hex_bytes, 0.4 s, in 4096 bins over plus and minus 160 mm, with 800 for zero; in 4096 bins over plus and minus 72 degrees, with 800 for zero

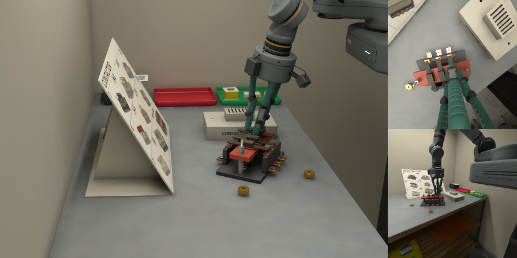R 159 489 1297, -19 98 9, -6 -10 99, 21. Base. Camera 1427, 0 36 93, 100 -1 0

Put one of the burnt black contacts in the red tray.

8AC9885EA7F57FD7CFE37800800800
